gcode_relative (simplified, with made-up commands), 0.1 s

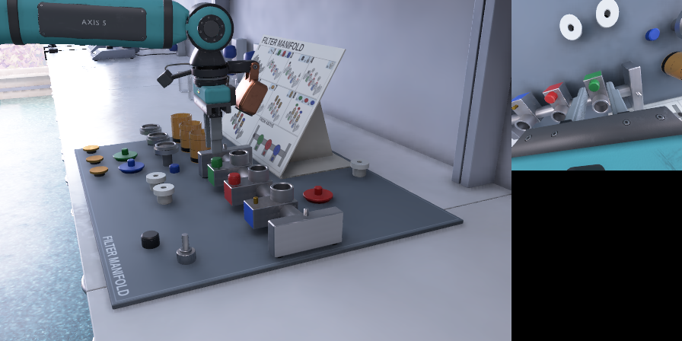R 833 -113 106, 0 0 -100, 5 100 0, 36. Base. Camera 571 -1005 391, 34 87 -35, 93 -37 -2

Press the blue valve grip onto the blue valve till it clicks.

G91 G1 X-2.7 Y5.9 Z1.7 A0.0 B0.0 C-3.9 S36.0
